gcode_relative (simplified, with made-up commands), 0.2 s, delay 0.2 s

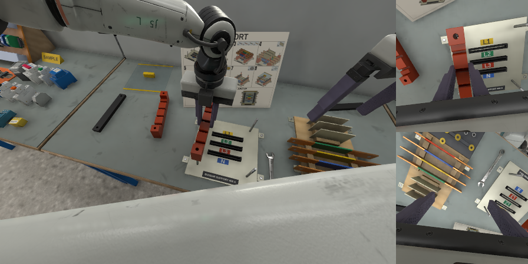R 310 -390 210, 0 0 -100, 0 100 0, 128. L 402 -73 104, 0 0 -100, -38 -92 0, 30. Base. Camera 138 -10 473, 52 -7 -85, -14 -99 0

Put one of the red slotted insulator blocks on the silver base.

T2 G91 G1 X0.5 Y0.4 Z-20.8 A0.0 B0.0 C0.0 S20.2
